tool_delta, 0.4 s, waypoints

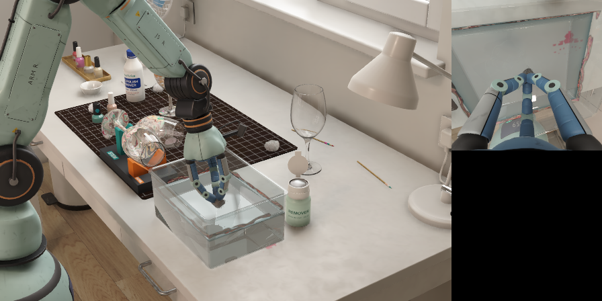R -44 791 1322, 20 97 -15, -11 -13 -99, 0, tips 0 -7 148, 5 3 148, -9 7 149. Base. Camera 878, -1 46 89, 100 3 0

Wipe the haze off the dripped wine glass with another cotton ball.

R507505440501499501500t500509495i490494494m511492494 B500500500
